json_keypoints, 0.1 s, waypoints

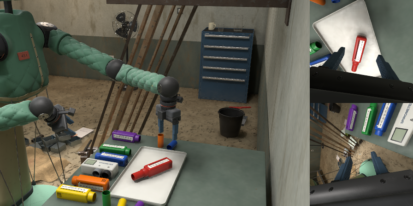R 594 -300 191, 8 72 -68, 53 -61 -59, 48. L 987 -166 171, 0 0 -100, 85 -53 0, 80. Camera 1379 -1377 776, -33 88 -34, 94 35 0
{"right": {"points": [585.3, -387.1, 273.7, 576.6, -279.4, 211.5, 612.3, -320.9, 171.5]}, "left": {"points": [986.7, -166.1, 291.1, 1029.5, -192.5, 171.1, 944.2, -139.7, 171.1]}}

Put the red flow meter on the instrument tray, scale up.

{"right": {"points": [585.0, -386.5, 273.6, 576.8, -278.9, 211.0, 612.4, -320.8, 171.2]}, "left": {"points": [986.3, -165.7, 310.6, 1029.4, -191.8, 190.7, 944.0, -139.1, 190.5]}}
